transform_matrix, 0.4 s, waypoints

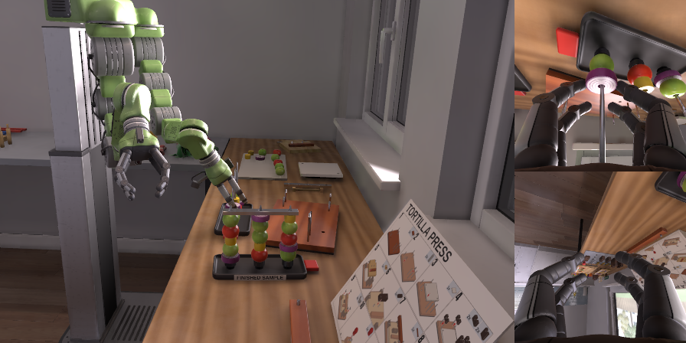R 274 -609 247, 26 -64 -72, 93 38 0, 44, tips 18 -30 147, 18 30 147, -18 30 146, -18 -30 147. L 465 -272 99, 51 14 -85, -26 96 0, 41, tips 19 29 146, 18 -27 147, -18 -21 145, -18 20 145. Base. Camera 537 -1549 585, -1 96 -29, 100 2 2
right matrix: -0.273 0.927 0.258 0.274 0.669 0.376 -0.642 -0.609 -0.692 -0.002 -0.722 0.247; gripper: 0.044; thumb: 0.018 -0.030 0.147; index: 0.018 0.030 0.147; middle: -0.018 0.030 0.146; ring: -0.018 -0.030 0.147
left matrix: -0.819 -0.264 0.510 0.465 -0.223 0.965 0.141 -0.272 -0.529 0.002 -0.848 0.099; gripper: 0.041; thumb: 0.019 0.029 0.146; index: 0.018 -0.027 0.147; middle: -0.018 -0.021 0.145; ring: -0.018 0.020 0.145
base: 0.000 0.000 0.000

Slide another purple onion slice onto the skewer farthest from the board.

right matrix: -0.273 0.927 0.258 0.273 0.668 0.376 -0.642 -0.609 -0.692 -0.003 -0.722 0.247; gripper: 0.043
left matrix: -0.817 -0.269 0.510 0.464 -0.225 0.963 0.146 -0.272 -0.531 0.004 -0.848 0.090; gripper: 0.026; thumb: 0.019 0.023 0.145; index: 0.018 -0.020 0.145; middle: -0.018 -0.020 0.145
